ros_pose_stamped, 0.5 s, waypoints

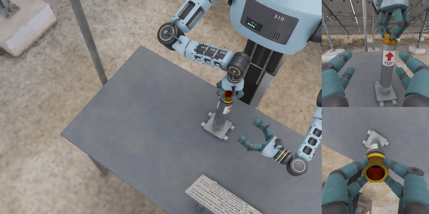R 314 2 337, -1 0 -100, 53 -85 0, 25, tips 19 -20 130, 19 21 130, -19 21 131, -19 -20 130. L 395 153 304, -13 -99 0, -99 13 0, 85, tips 18 50 131, 19 -51 131, -19 -51 131, -19 50 131. Base. Camera 975 172 1477, -35 -29 -89, -59 81 -3
right_pose: {position: {x: 0.3141, y: 0.0025, z: 0.3371}, orientation: {x: -0.961, y: -0.277, z: 0.003, w: 0.001}}
right_gripper: {position: 0.0252}
right_thumb: {thumb_x: 0.0186, thumb_y: -0.0202, thumb_z: 0.1304}
right_index: {index_x: 0.0186, index_y: 0.0212, index_z: 0.1305}
right_middle: {middle_x: -0.0186, middle_y: 0.0213, middle_z: 0.1307}
right_ring: {ring_x: -0.0186, ring_y: -0.0202, ring_z: 0.1304}
left_pose: {position: {x: 0.3947, y: 0.1527, z: 0.3035}, orientation: {x: 0.466, y: -0.532, z: 0.466, w: 0.532}}
left_gripper: {position: 0.0848}
left_thumb: {thumb_x: 0.0184, thumb_y: 0.0504, thumb_z: 0.1310}
left_index: {index_x: 0.0186, index_y: -0.0506, index_z: 0.1310}
left_middle: {middle_x: -0.0186, middle_y: -0.0506, middle_z: 0.1310}
left_ring: {ring_x: -0.0186, ring_y: 0.0501, ring_z: 0.1311}
base: {forward: 0.0000, left: 0.0000, turn_left: 0.000}

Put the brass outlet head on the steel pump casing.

right_pose: {position: {x: 0.3124, y: 0.0023, z: 0.3387}, orientation: {x: -0.989, y: -0.151, z: 0.003, w: 0.000}}
right_gripper: {position: 0.0099}
right_thumb: {thumb_x: 0.0183, thumb_y: -0.0116, thumb_z: 0.1276}
right_index: {index_x: 0.0196, index_y: 0.0054, index_z: 0.1246}
right_middle: {middle_x: -0.0176, middle_y: 0.0068, middle_z: 0.1256}
right_ring: {ring_x: -0.0176, ring_y: -0.0066, ring_z: 0.1257}
left_pose: {position: {x: 0.3939, y: 0.1525, z: 0.3038}, orientation: {x: 0.466, y: -0.532, z: 0.467, w: 0.532}}
left_thumb: {thumb_x: 0.0184, thumb_y: 0.0503, thumb_z: 0.1310}
left_index: {index_x: 0.0186, index_y: -0.0508, index_z: 0.1306}
left_middle: {middle_x: -0.0186, middle_y: -0.0512, middle_z: 0.1316}
left_ring: {ring_x: -0.0186, ring_y: 0.0505, ring_z: 0.1311}
base: {forward: 0.0000, left: 0.0001, turn_left: 0.000}
